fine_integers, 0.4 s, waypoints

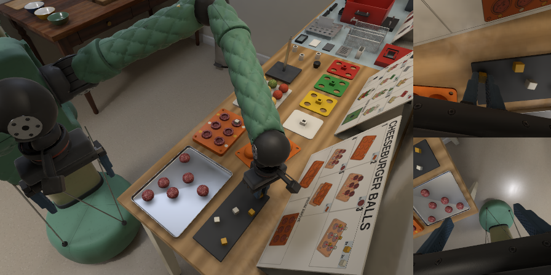R 637 77 1139, 0 0 -100, 0 -100 0, 110. L 803 459 890, 0 0 -100, -19 -98 0, 14. Base. Camera 1010 108 1579, -52 41 -75, 65 76 -4
63716,7740,113879,31391,-1,-38,11000,80321,45870,88963,31265,-3028,-30,1431,0,0,0

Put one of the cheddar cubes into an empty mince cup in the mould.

63714,7750,113882,31397,-1,-53,11000,79111,46426,93536,31349,-2489,35,1135,-2,5,-1
